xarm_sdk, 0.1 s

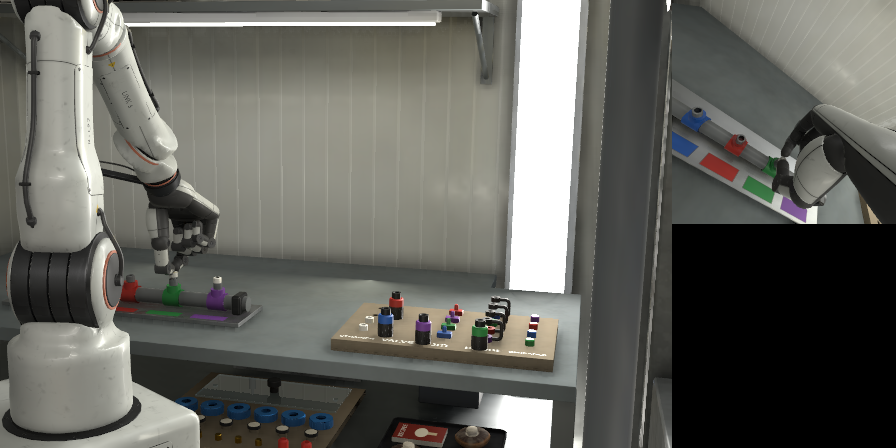R 444 337 72, -1 0 -100, 87 49 -1, 0, tips 24 51 155, 26 80 157, 9 64 89, -15 61 80, -31 59 72. Base. Camera -445 -993 472, 69 70 -19, 71 -70 1
arm.set_servo_cartesian([444.1, 337.1, 71.8, -179.4, -0.2, 119.3])
arm.set_gripper_position(0)
arm.move_thumb(24.2, 50.9, 154.8)
arm.move_index(25.7, 79.8, 157.4)
arm.move_middle(9.2, 64.1, 89.0)
arm.move_ring(-14.7, 61.1, 79.5)
arm.move_little(-31.2, 59.5, 72.3)
base.move(0.0, 0.0, 0.0)

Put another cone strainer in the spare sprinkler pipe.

arm.set_servo_cartesian([443.8, 337.5, 68.2, -179.4, -0.2, 119.3])
arm.move_thumb(25.3, 60.6, 150.8)
arm.move_index(27.6, 71.1, 151.8)
arm.move_middle(9.2, 64.1, 88.9)
arm.move_ring(-15.0, 61.7, 79.1)
arm.move_little(-30.5, 59.4, 72.2)
base.move(-0.2, 0.0, 0.0)
